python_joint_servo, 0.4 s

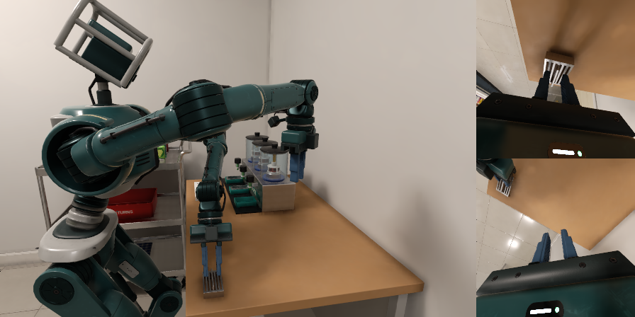R joints 115 33 -105 75 -70 94 -96, 538 -206 284, 0 0 -100, 69 72 0, 22. L joints 88 -11 -113 89 80 -39 17, 313 -224 37, -1 -48 -87, 100 1 -1, 22. Torso joints 361. Base. Camera 284 -850 504, 15 96 -25, 99 -15 0
right.servo_j([2.002, 0.582, -1.838, 1.316, -1.222, 1.641, -1.684])
right.gripper.move(0.022)
left.servo_j([1.536, -0.196, -1.980, 1.559, 1.400, -0.674, 0.293])
left.gripper.move(0.022)
torso.move(0.361)
base.move(0.000, 0.000, 0.000)

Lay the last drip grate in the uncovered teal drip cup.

left.servo_j([1.536, -0.201, -1.981, 1.555, 1.402, -0.680, 0.293])
left.gripper.move(0.002)
